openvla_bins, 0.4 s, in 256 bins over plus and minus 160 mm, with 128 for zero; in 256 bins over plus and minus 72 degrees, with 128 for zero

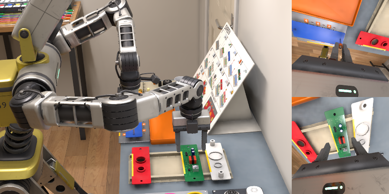R 141 157 1495, 5 88 47, 100 -5 0, 68. L -44 71 1625, 5 88 47, 3 47 -88, 13. Base. Camera 912, -5 -88 -47

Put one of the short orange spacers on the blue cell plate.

128 131 130 128 128 128 157 128 133 131 128 128 128 18 128 128 128
